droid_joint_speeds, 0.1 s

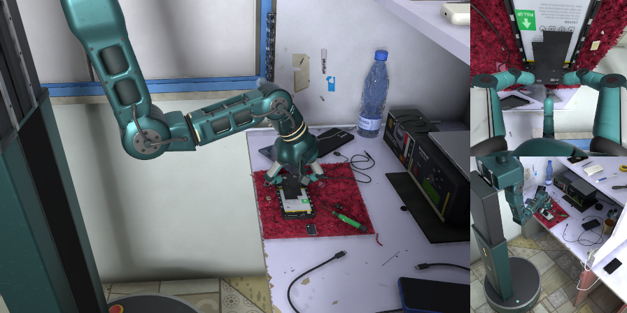R joints -15 4 98 -7 -70 -131, 443 143 32, -4 39 -92, -89 41 21, 50, tips 0 -34 139, 29 17 138, -29 16 138. Torso joints 703. Camera 280 -698 628, 3 84 -54, 100 -5 -2

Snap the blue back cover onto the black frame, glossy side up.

[0.00, 0.04, 0.22, 0.01, -0.26, -0.03, 0.59, 0.000, -0.041, 0.051, 0.050, 0.030, 0.080, -0.050, 0.030, 0.080, 0.000]
